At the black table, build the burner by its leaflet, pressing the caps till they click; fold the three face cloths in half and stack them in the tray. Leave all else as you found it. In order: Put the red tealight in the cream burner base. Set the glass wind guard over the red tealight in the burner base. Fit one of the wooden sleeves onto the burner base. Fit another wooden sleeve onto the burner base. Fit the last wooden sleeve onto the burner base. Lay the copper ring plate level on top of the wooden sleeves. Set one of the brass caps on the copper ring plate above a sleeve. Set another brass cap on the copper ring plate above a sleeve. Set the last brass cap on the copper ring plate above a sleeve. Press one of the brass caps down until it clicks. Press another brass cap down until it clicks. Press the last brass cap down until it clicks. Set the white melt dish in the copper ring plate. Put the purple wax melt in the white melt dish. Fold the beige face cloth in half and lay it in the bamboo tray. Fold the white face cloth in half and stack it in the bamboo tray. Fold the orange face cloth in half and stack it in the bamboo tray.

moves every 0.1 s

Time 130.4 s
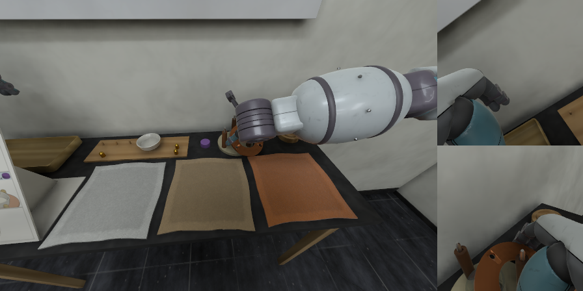C542 R527591363468584544586506550119t520486650i530635649m505635652e628521308 L352540336499600500509500400119t521513652i530370654m506370654e336564231 E495542

R502494500496501498500
R502494501496501498500
R501494501496502498500
R501494501497502498500t501517503i499492503m501488502
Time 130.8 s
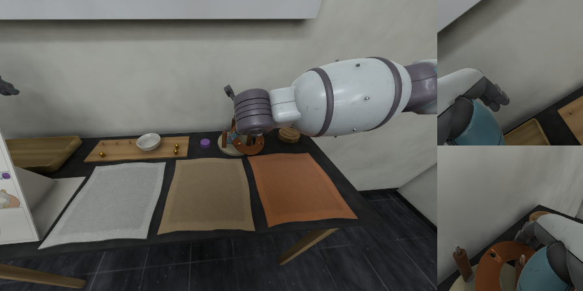C542 R527589363472587540587507548119t521487651i530636648m505636652e627519308 L352540336499600500509500400119t521513652i530370654m506370654e336564231 E495542

R501493501497501498500
R502494501496501497500
R502494501496501498500
R501495501497501498500
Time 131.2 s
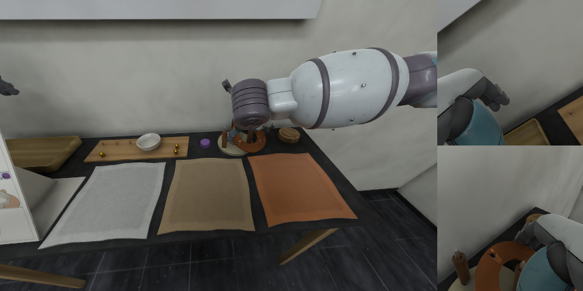C542 R528587363475590537588506546119t522487651i530636648m505635652e625517309 L352540336499600500509500400119t521513652i530370654m506370654e336564231 E495542

Re497494501
hold
hold
R501497500499500499500t499516503m502487502
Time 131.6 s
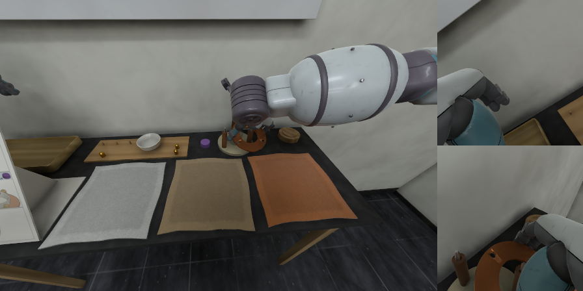C542 R528587364476591535589506546119t522487651i530636648m505635652e625516309 L352540336499600500509500400119t521513652i530370654m506370654e336564231 E495542

R502496501498501499500
R502494501497502499500
R502494501496501498500
R501493501496501497500
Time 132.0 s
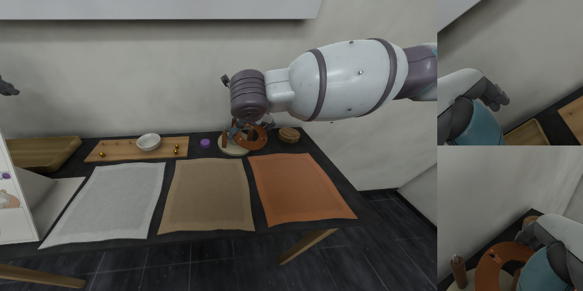C542 R529585364478592532590506544119t521486651i530635649m505635652e624515309 L352540336499600500509500400119t521513652i530370654m506370654e336564231 E495542

R501493501496502497500
R502494501496502498500
R502494502496501498500
R502494502496501497500
